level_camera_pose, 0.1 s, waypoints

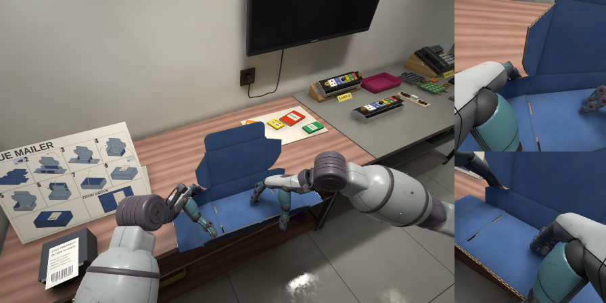R 113 662 400, -26 91 -32, -60 10 80, 114, tips 26 -12 152, 30 124 155, 7 121 153. L -81 627 375, 68 73 -2, 31 -31 -90, 119, tips 21 41 132, 31 -157 133, 5 -157 134. Base. Camera 697, -3 69 72, 100 4 0
R528666350474591468440510580114t500500500i500500500m500500500 L480657344568573498531469410119t500500500i500500500m500500500 B500500500

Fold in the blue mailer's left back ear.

R528670350475591467440512579111t496505501i500499500m499501501 L479657344568573498531468410119t500499501i500501501m500499500
